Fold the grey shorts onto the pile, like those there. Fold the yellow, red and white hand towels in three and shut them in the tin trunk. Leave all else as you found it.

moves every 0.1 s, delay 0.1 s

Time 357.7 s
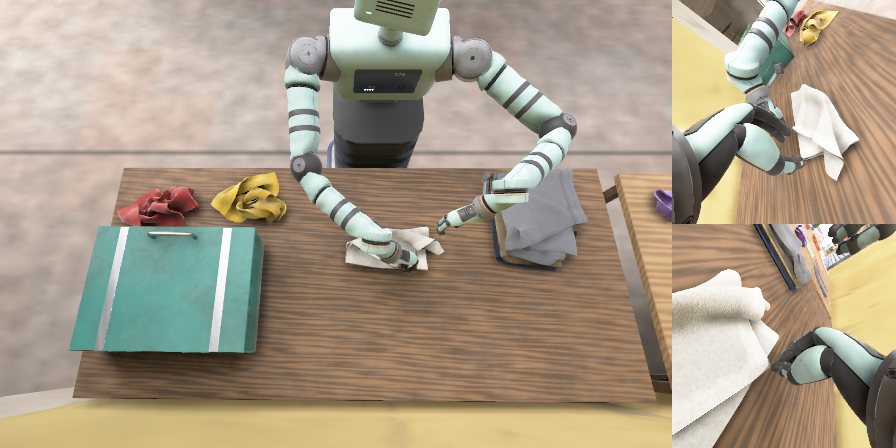C570 R547769311500598479600498491000t512545600i518540603m504543604e475727374 L577743332499600491597503526030t513481604i518439605m504439605e646714393

L499520494500515498500t501490498i500507499m500505499
L499521495499516498500t499506501i500498500m500499500
L499521496499516498500i500499500
L499522497500515498500
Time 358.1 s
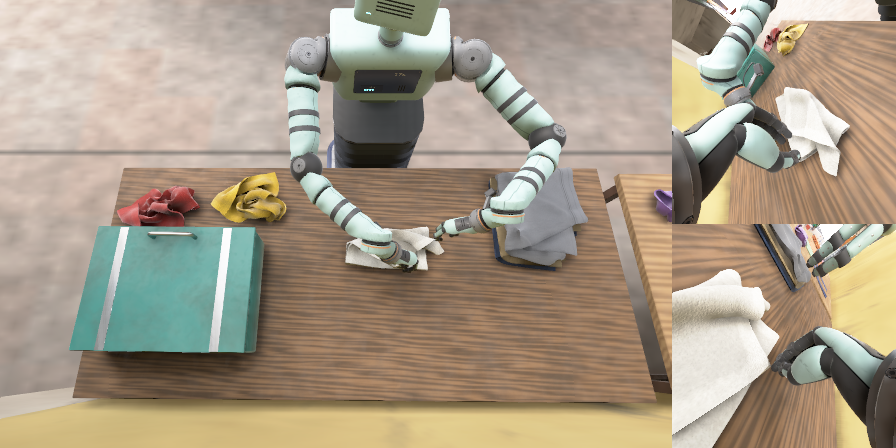C570 R547769311500598479600498491000t512545600i518540603m504543604e475727374 L577753329500600491600501502021t513476604i518443605m504442605e641720389

L499523498500511499500
L499524498500508499500
R499498502 L499523499
L498521500
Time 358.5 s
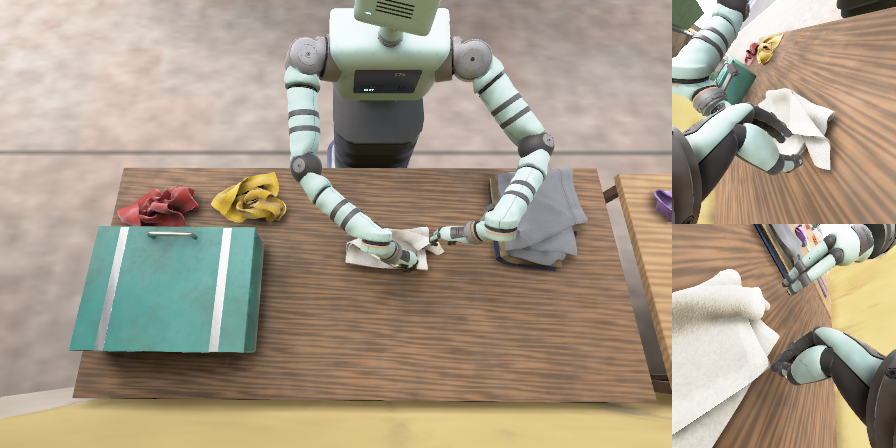C570 R547769311500598479600498491000t512545600i518540603m504543604e475727374 L577764328500600492599499486028t512481604i518441605m504440605e636725388

L498517500
L498513501
L499506501
hold
